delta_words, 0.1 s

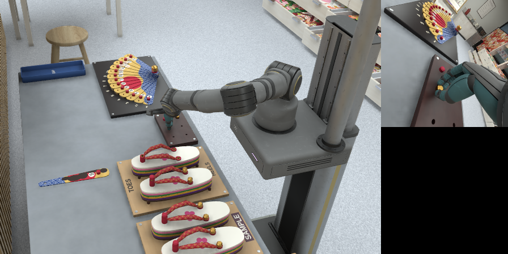R -35 966 1305, 0 100 2, 2 -2 100, 10, tips 13 28 104, 20 51 106, 6 51 105. Base. Camera 984, 3 60 80, 100 -5 0

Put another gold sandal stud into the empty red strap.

R left 1 up 13 away 1 close 10t500504499i499497499m500497500 B500500500
